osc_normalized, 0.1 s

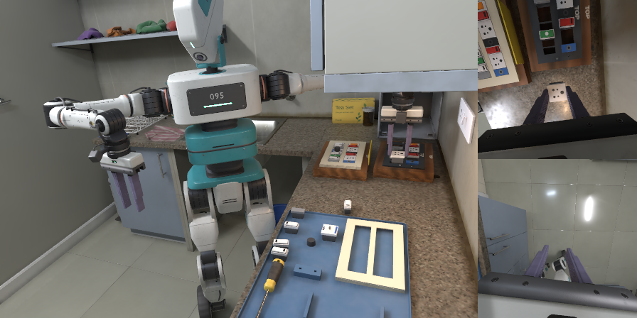R 420 -301 174, 0 0 -100, -61 -79 0, 46. L 272 620 138, 1 -1 -100, 54 84 0, 44. Base. Camera 1340 -58 666, -92 8 -39, 14 98 -11

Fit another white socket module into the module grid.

[0.000, 0.000, 0.000, 0.000, 0.000, 0.000, 0.29, -0.103, 0.134, -0.001, 0.000, 0.000, 0.000, 0.47, 0.000, 0.000, 0.000]
